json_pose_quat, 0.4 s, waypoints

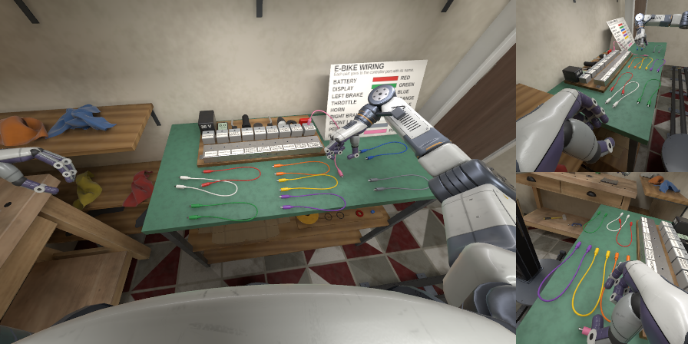R 518 -313 83, -44 0 -90, 1 100 0, 28, tips 16 17 107, 16 76 108, 6 44 75, -10 40 66, -22 39 60. L 390 481 182, -25 -49 -84, -75 64 -15, 24, tips 15 -28 124, 21 -66 125, 4 -66 125, -12 -67 122, -27 -69 109. Base. Camera 125 0 539, 61 -3 -79, -5 -100 0
{"right": {"position": [0.518, -0.313, 0.083], "rotation": [0.225, -0.006, -0.974, -0.001], "gripper": 0.028, "thumb": [0.016, 0.017, 0.107], "index": [0.016, 0.076, 0.108], "middle": [0.006, 0.044, 0.075], "ring": [-0.010, 0.040, 0.066], "little": [-0.022, 0.039, 0.060]}, "left": {"position": [0.390, 0.481, 0.182], "rotation": [0.221, 0.381, -0.879, 0.183], "gripper": 0.024, "thumb": [0.015, -0.028, 0.124], "index": [0.021, -0.066, 0.125], "middle": [0.004, -0.066, 0.125], "ring": [-0.012, -0.067, 0.122], "little": [-0.027, -0.069, 0.109]}, "base": [0.000, 0.000, 0.000]}

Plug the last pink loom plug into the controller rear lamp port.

{"right": {"position": [0.518, -0.316, 0.082], "rotation": [0.223, -0.007, -0.975, -0.002]}, "left": {"position": [0.390, 0.479, 0.183], "rotation": [0.218, 0.385, -0.879, 0.180], "gripper": 0.023}, "base": [0.006, -0.064, 0.072]}
